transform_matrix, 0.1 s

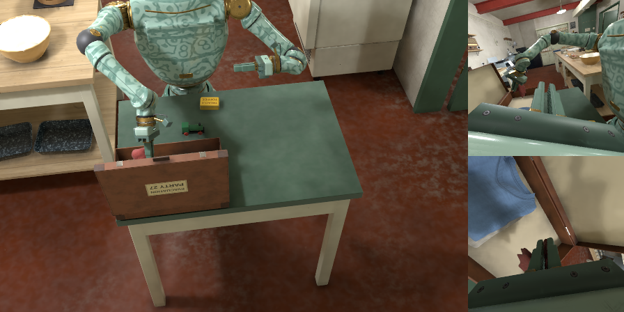R 712 -148 164, 57 -4 -82, 78 -28 56, 8. L 457 192 317, 0 -100 0, -91 0 -42, 8. Base. Camera 1883 31 1542, -64 6 -77, 12 99 -2
right matrix: 0.250 0.782 0.571 0.712 0.959 -0.281 -0.035 -0.148 0.133 0.557 -0.820 0.164; gripper: 0.008
left matrix: -0.416 -0.909 0.002 0.457 -0.003 -0.001 -1.000 0.192 0.909 -0.416 -0.002 0.317; gripper: 0.008
base: 0.000 0.000 0.000

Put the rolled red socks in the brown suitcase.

right matrix: 0.129 0.797 0.590 0.730 0.989 -0.145 -0.021 -0.151 0.069 0.586 -0.807 0.151; gripper: 0.004
left matrix: -0.417 -0.909 0.002 0.457 -0.003 -0.001 -1.000 0.195 0.909 -0.417 -0.002 0.318; gripper: 0.009
